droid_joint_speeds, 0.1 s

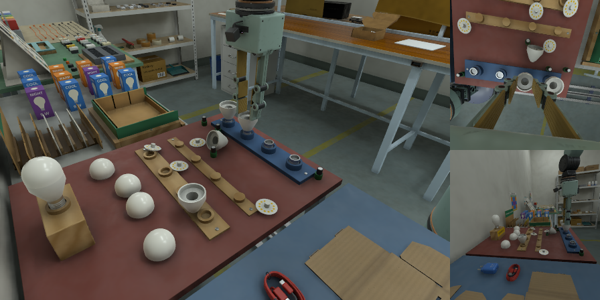R joints 62 32 117 0 31 -62, 341 -588 107, 1 -1 -100, 0 -100 1, 44. Torso joints 115. Base. Camera 813 -87 436, -51 -65 -57, -79 61 0

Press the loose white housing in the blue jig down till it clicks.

[0.00, 0.04, 0.00, 0.00, -0.04, 0.00, 0.75, -0.001, 0.000, 0.000, 0.00]
